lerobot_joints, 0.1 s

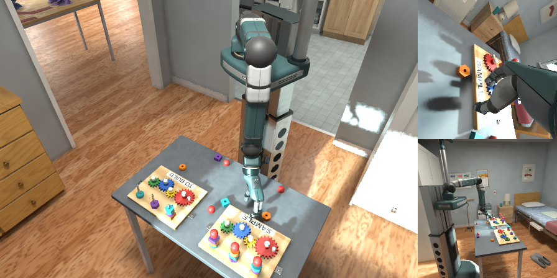R joints -54 74 106 -38 -21, 353 400 62, 21 -8 -97, 34 94 0, 56, tips 15 11 124, 21 82 125, 4 82 126. Torso joints 859. Base. Camera 852 863 1020, -42 -61 -67, -82 57 -2
{"j1.pos": -53.6, "j2.pos": 73.6, "j3.pos": 105.6, "j4.pos": -38.1, "j5.pos": -21.1, "grip.pos": 59, "thumb_x.pos": 15.0, "thumb_y.pos": 11.1, "thumb_z.pos": 124.3, "index_x.pos": 20.7, "index_y.pos": 82.4, "index_z.pos": 125.1, "middle_x.pos": 3.6, "middle_y.pos": 82.4, "middle_z.pos": 125.7, "t1.pos": 858.5, "forward.pos": 0.0, "left.pos": 0.0, "turn_left.pos": 0.0}

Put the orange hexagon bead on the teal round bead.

{"j1.pos": -59.5, "j2.pos": 75.2, "j3.pos": 102.7, "j4.pos": -37.1, "j5.pos": -22.5, "grip.pos": 59, "thumb_x.pos": 15.1, "thumb_y.pos": 10.8, "thumb_z.pos": 124.5, "index_x.pos": 20.6, "index_y.pos": 82.5, "index_z.pos": 125.0, "middle_x.pos": 3.7, "middle_y.pos": 82.6, "middle_z.pos": 125.7, "t1.pos": 858.5, "forward.pos": 0.0, "left.pos": 0.0, "turn_left.pos": 0.0}
